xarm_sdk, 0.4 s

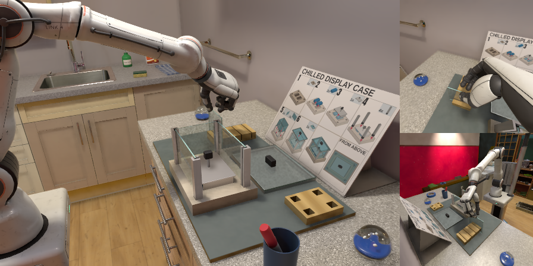R 719 195 1062, 1 47 -88, 100 -3 0, 14, tips 22 49 176, 34 84 178, 9 84 178, -14 57 94, -30 55 85. Base. Camera 333 -742 1430, 29 86 -42, 94 -35 -6
arm.set_servo_cartesian([718.6, 195.1, 1062.5, -179.8, -28.0, 88.4])
arm.set_gripper_position(85)
arm.move_thumb(21.8, 48.9, 176.2)
arm.move_index(34.0, 83.6, 177.8)
arm.move_middle(8.9, 84.1, 177.6)
arm.move_ring(-14.1, 57.5, 93.9)
arm.move_little(-30.1, 55.1, 85.0)
base.move(0.0, 0.0, 0.0)

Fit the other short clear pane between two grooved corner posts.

arm.set_servo_cartesian([718.5, 195.6, 1036.3, -179.8, -28.0, 88.4])
arm.set_gripper_position(27)
arm.move_thumb(21.0, 53.8, 176.2)
arm.move_index(34.1, 78.0, 177.9)
arm.move_middle(8.9, 78.4, 177.7)
arm.move_ring(-14.1, 57.5, 93.2)
arm.move_little(-29.8, 55.0, 85.0)
base.move(-0.1, 0.0, 0.0)
